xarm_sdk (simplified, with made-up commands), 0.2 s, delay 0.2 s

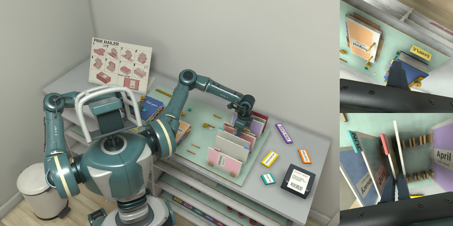R 2 -639 127, 1 0 -100, 49 -87 0, 8. L 332 -222 147, 9 -41 -91, 76 62 -20, 0. Base. Camera -722 157 1233, 64 -34 -69, -47 -88 1
right.set_servo_cartesian([2.0, -639.3, 126.5, -179.9, -0.4, 29.4])
right.set_gripper_position(60)
left.set_servo_cartesian([331.7, -222.2, 146.6, -167.5, 21.7, 133.6])
left.set_gripper_position(0)
base.move(0.0, 0.0, 0.0)

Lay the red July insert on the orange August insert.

right.set_servo_cartesian([1.9, -639.3, 127.5, -179.9, -0.4, 29.4])
right.set_gripper_position(10)
left.set_servo_cartesian([331.8, -222.1, 146.7, -167.5, 21.7, 133.6])
base.move(-0.1, 0.1, 0.0)
